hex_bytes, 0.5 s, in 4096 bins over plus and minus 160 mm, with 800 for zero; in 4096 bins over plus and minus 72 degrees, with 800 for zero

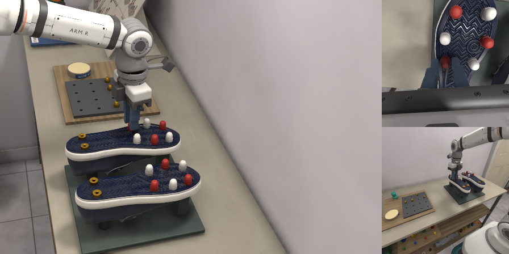R -74 723 968, 1 100 0, 50 -1 -86, 21. Base. Camera 1663, 6 60 80, 100 -10 0

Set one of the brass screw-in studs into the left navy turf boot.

8097FB760800800800BE5800800800
